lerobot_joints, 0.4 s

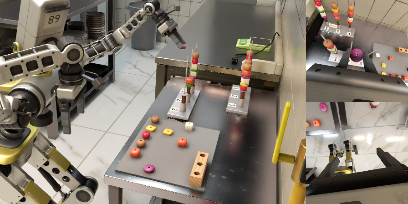R joints 7 129 27 114 -39 99 -144, 279 -292 277, 0 0 -100, 0 -100 0, 110. L joints 94 62 -48 84 -102 91 9, 543 393 308, 70 -12 -71, -16 -99 1, 37. Torso joints 234. Base. Camera 603 -1158 812, -10 88 -46, 99 14 5
{"right_j1.pos": 7.1, "right_j2.pos": 129.4, "right_j3.pos": 27.1, "right_j4.pos": 113.9, "right_j5.pos": -39.4, "right_j6.pos": 99.5, "right_j7.pos": -144.1, "right_grip.pos": 100, "left_j1.pos": 94.3, "left_j2.pos": 61.5, "left_j3.pos": -48.3, "left_j4.pos": 84.4, "left_j5.pos": -101.7, "left_j6.pos": 91.3, "left_j7.pos": 9.4, "left_grip.pos": 34, "t1.pos": 234.2, "forward.pos": 0.0, "left.pos": 0.0, "turn_left.pos": 0.0}

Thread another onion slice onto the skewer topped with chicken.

{"right_j1.pos": 7.1, "right_j2.pos": 129.4, "right_j3.pos": 27.1, "right_j4.pos": 114.0, "right_j5.pos": -39.4, "right_j6.pos": 99.5, "right_j7.pos": -144.1, "right_grip.pos": 100, "left_j1.pos": 96.2, "left_j2.pos": 59.8, "left_j3.pos": -48.4, "left_j4.pos": 78.1, "left_j5.pos": -102.9, "left_j6.pos": 91.7, "left_j7.pos": 4.7, "left_grip.pos": 32, "t1.pos": 234.3, "forward.pos": 0.0, "left.pos": 0.0, "turn_left.pos": 0.0}
